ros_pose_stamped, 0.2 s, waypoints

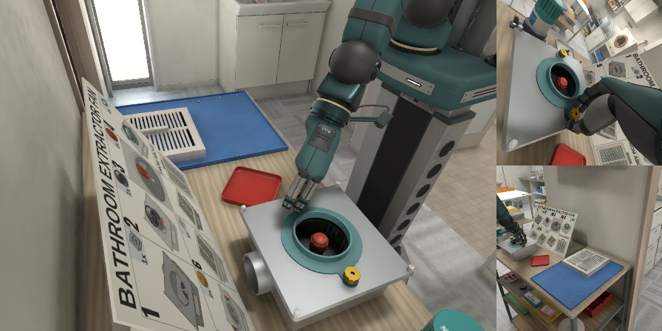R 558 241 102, 14 -13 -98, 78 63 3, 28, tips 15 25 125, 21 68 126, 4 68 126. Base. Camera 837 544 496, -38 -67 -64, -89 45 5
pose: {position: {x: 0.5576, y: 0.2409, z: 0.1021}, orientation: {x: 0.432, y: 0.897, z: -0.029, w: 0.090}}
gripper: {position: 0.0278}
thumb: {thumb_x: 0.0145, thumb_y: 0.0251, thumb_z: 0.1250}
index: {index_x: 0.0213, index_y: 0.0679, index_z: 0.1256}
middle: {middle_x: 0.0041, middle_y: 0.0680, middle_z: 0.1255}
base: {forward: 0.0000, left: 0.0000, turn_left: 0.000}

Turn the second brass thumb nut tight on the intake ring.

pose: {position: {x: 0.5543, y: 0.2421, z: 0.1037}, orientation: {x: 0.150, y: 0.926, z: -0.081, w: 0.338}}
gripper: {position: 0.0287}
thumb: {thumb_x: 0.0146, thumb_y: 0.0253, thumb_z: 0.1250}
index: {index_x: 0.0213, index_y: 0.0684, index_z: 0.1247}
middle: {middle_x: 0.0041, middle_y: 0.0678, middle_z: 0.1256}
base: {forward: 0.0006, left: 0.0000, turn_left: 0.001}
